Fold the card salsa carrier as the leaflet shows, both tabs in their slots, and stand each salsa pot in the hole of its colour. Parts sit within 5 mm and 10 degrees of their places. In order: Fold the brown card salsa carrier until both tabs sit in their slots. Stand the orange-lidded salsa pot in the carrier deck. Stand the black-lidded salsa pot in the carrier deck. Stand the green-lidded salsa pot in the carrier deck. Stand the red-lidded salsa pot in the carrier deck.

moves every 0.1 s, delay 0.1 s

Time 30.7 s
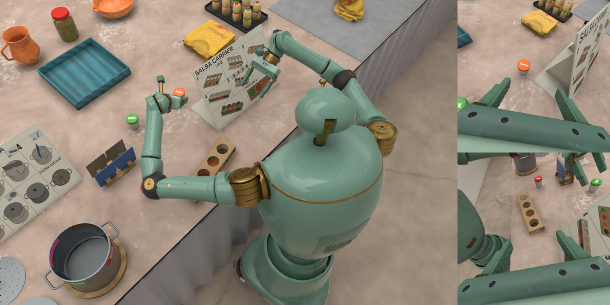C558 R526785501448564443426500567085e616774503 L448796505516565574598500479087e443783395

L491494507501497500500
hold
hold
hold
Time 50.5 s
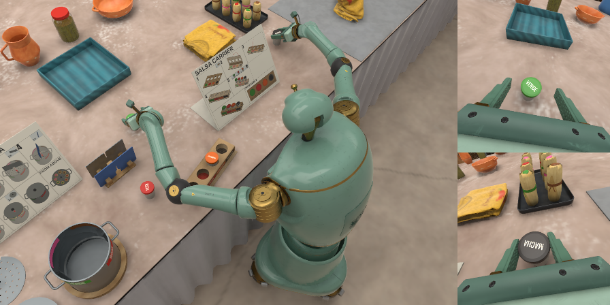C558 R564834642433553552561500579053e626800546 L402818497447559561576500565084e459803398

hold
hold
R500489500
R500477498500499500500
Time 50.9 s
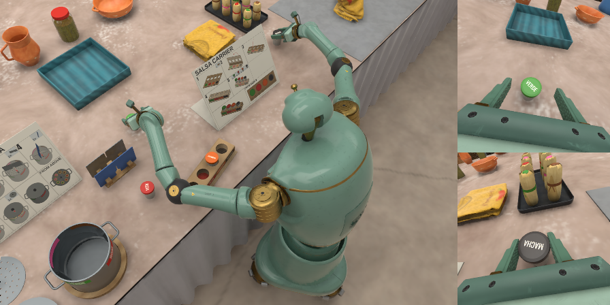C558 R565834642433553552561500579053e627800546 L402818497447559561576500565084e459803398

R501466488500496500500 L500499499
R502460477500492500500
R504460466500487500500
R504463458500484501500
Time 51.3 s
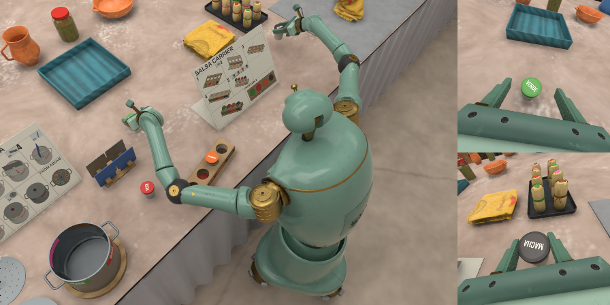C558 R565819636429553546555500584053e633795545 L402818497447559562576500565084e459803398

R504464455500483501500
R504465454500483500500
R504464454500483500500
R504465453499482500500
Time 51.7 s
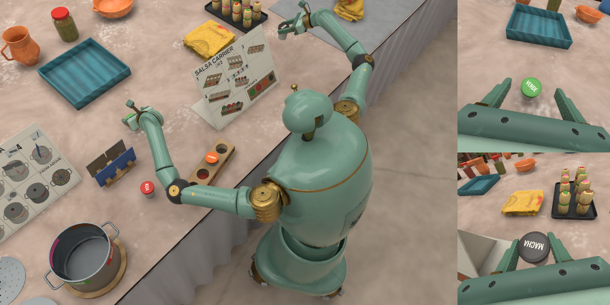C558 R566804617420553529534499594053e646790541 L402818497447559562576500565084e459803398

R503465453499482500500
R500466453500482500500
R493469452500482500500
R486472452500483501500
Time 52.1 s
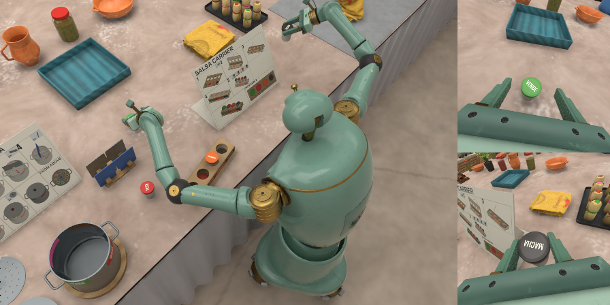C558 R566790597416553508509499600053e653786538 L402818497447559562576500565084e459803398

R477478454499484501500e492495505
R470483456499484500500
R463488459500485500500
R459494462500487500500
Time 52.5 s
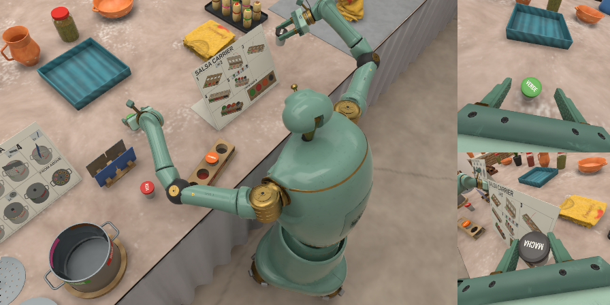C558 R555782578416553488486500599053e650784539 L402818497447559561576500565084e459803398

R459497463500488501500
R460498463500489501500
R463501461500488500500
R466503458500488500500
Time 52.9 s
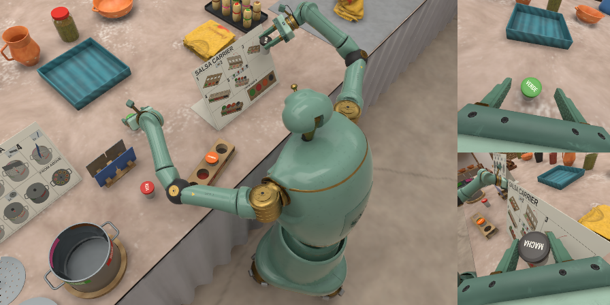C558 R537781562420553473468500595053e638785544 L402818497447559561576500565084e459803398

R470506456500488501500
R473509453500488501500
R478511452500488500500
R481513451499488500500e484503502
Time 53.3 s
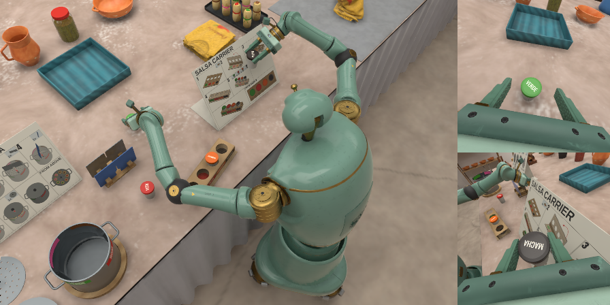C558 R524784543426553459451499587053e628787547 L402818497447559561576500565084e459803398

R483514450499488500500e483504502
R485514449500488500500
R485516450500488500500
R485515450500488500500
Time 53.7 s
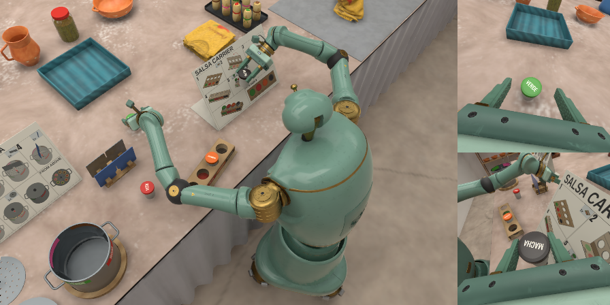C558 R516791521435553446437500577053e620789548 L402818497447559561576500565084e459804398

R485515450500488500500
R485514450500488500500
R485514451500488501500
R485515451500488501500
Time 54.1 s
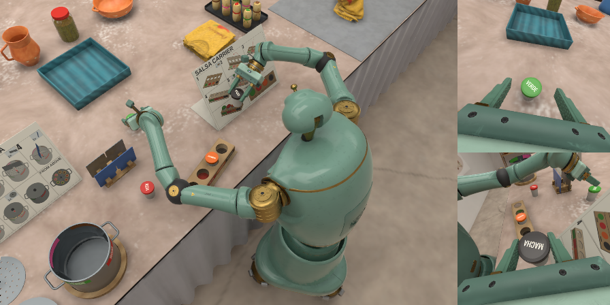C558 R508798500446553435424500564053e607793547 L402818497447559561576500565084e459803398

R485514451500489500500
R485514451500489500500
R486515451499488500500
R486516453500489500500
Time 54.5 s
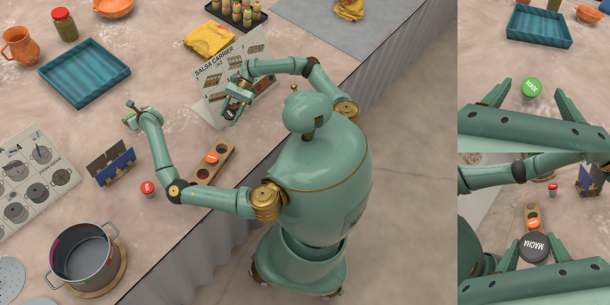C558 R501805478458553427413500550053e591797544 L402818497447559561576500565084e459803398

R488521460500491500500
R491525469500493501500
R495525483500496501500
R498521495
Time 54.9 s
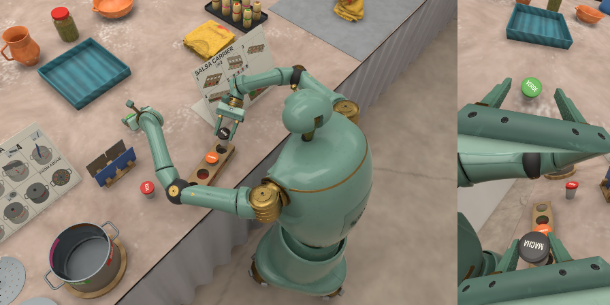C558 R496815462468553422407500538053e578802537 L402818497447559561576500565084e459803398

R500512500
hold
hold
R501499500
hold
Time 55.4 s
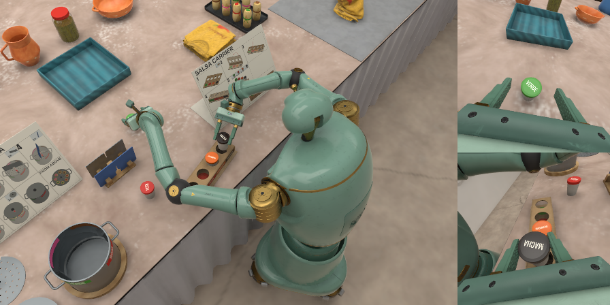C558 R496819462468553422407500538053e577806536 L402818497447559562576500565084e459803398

hold
R501499500
R502499500
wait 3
R497506500
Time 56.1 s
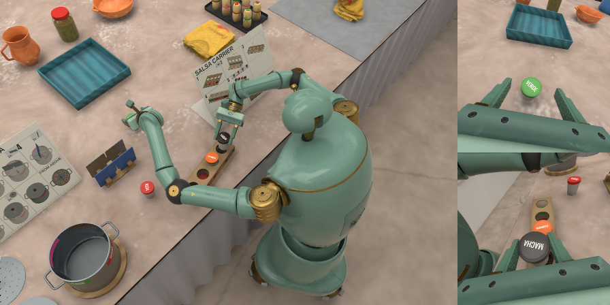C558 R496819462468553422407500538053e578806536 L402818497447559561576500565084e459803398

R493512500
R494517499
R498518499
R501519500
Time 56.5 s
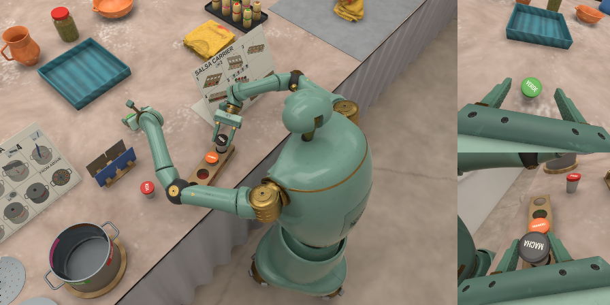C558 R494824462468553422407500537053e577808535 L402818497447559561576500565084e459803398

R501518500
R500515500
R500510500500500500510
R501505500500500500507
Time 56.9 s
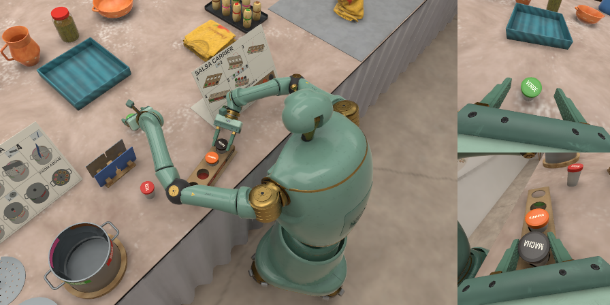C558 R494832462468553422407500538053e578813534 L402818497447559561576500565084e459803398

hold
hold
hold
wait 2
R501490502 L498506503
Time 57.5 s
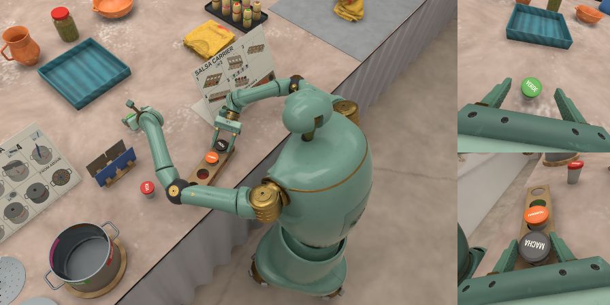C558 R494833462468553422407500538060e578814533 L402818497447559561576500565084e459803398

R503481505 L494513506
R509477512500503500500 L492519509
R516476519500505499505 L491521511
R525480528501508499500 L492521511
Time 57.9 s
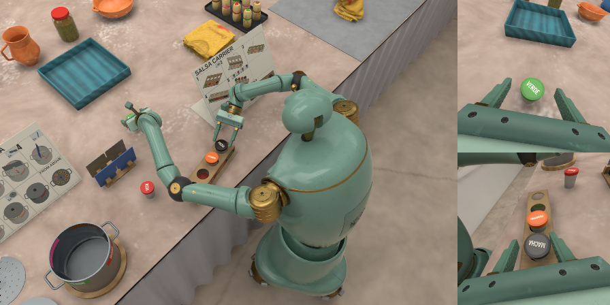C558 R497826466466553423409500540062e580810536 L399824500448559562576500565084e461805402

R531485534502511499500 L493519508
R535488536501513498500e552490517 L494516507
R536488537501513498505 L495512506500500500463
R535489537502513498500 L498506503
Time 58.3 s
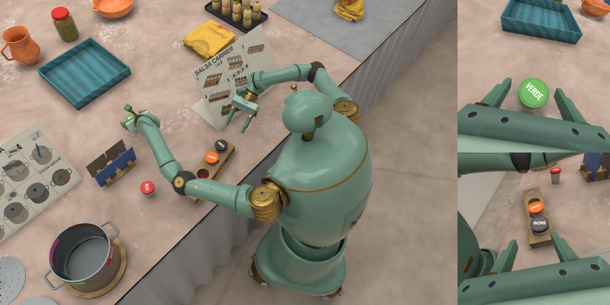C558 R510819481454555431417501556070e599804544 L396832504448559562576500565084e464807409

R535489537502513498503
R535488537501512498500
R535489537501512498503
R535489538502513498500 L500499500500500500491
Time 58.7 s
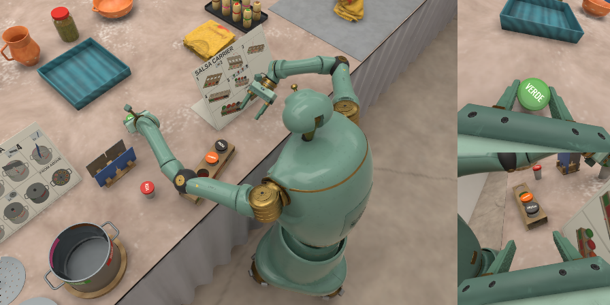C558 R526814497443558442429501571076e623798546 L395834504448559561576500565053e465807411

R535488538502513498503
R535488538501513498500
R535489538501513498503
R536489539502513498500
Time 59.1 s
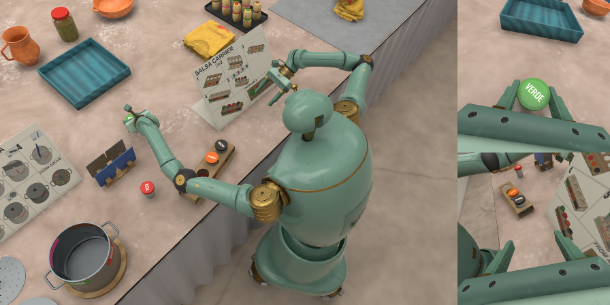C558 R541809514434561456445501584082e646791541 L395834505448559562576500565053e465807411

R535488538502512498500
R533489536502512498500
R530490533501511498503
R524492526501509499500
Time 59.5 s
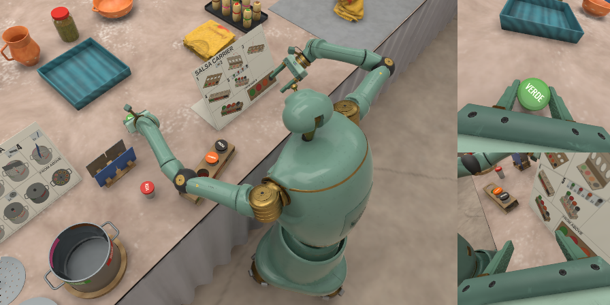C558 R556804530429563470462500592085e663784531 L395834505448559561576500565053e465807411

R518495519501506499500
R510497510500503499500
hold
hold
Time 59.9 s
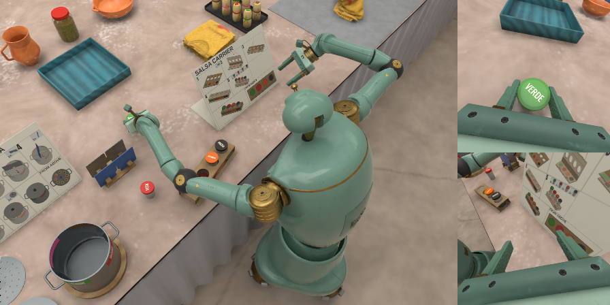C558 R562802536427564476469500595085e669781525 L395834505448559561576500565053e465807411

hold
hold
L500489499
L503478499501501501500
L516471495501505501500
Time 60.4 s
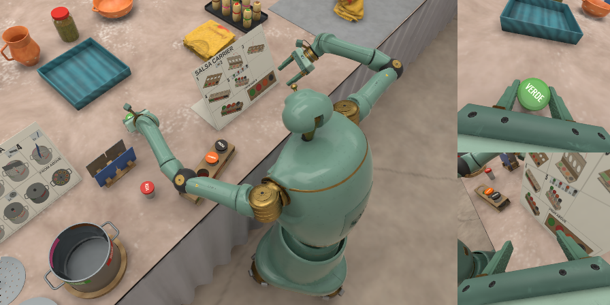C558 R562802536427564476469500595085e669781525 L395831505448559562576500565053e464806411

L530471491500510500500
L542477486500515499500
L550484484500518499500
L554487484500519500500
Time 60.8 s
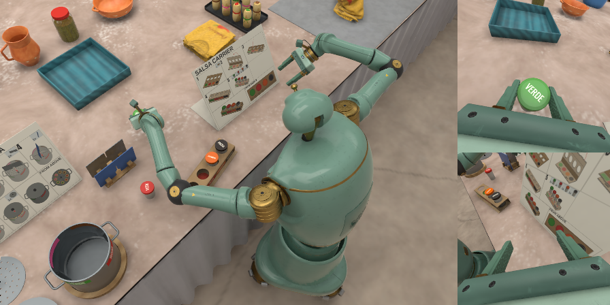C558 R562802536427564476469500595085e669781525 L409820500458558569586500552053e460805399

L555487485500519499500
L555486487500519499500
L555485488500518499500
L555485488500517499500
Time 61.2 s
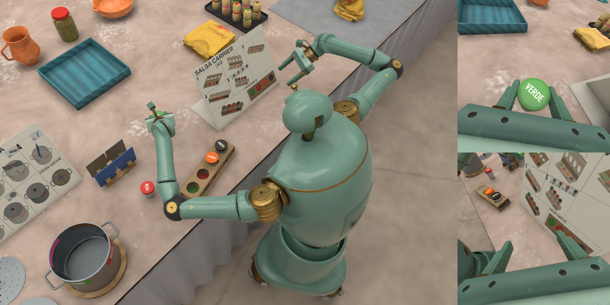C558 R562802536427564476469500595085e669781525 L433815493478558578596500527053e458806384

L555485489500517500500
L556485490500517500500
L556484491500517499500
L557485493500517499500
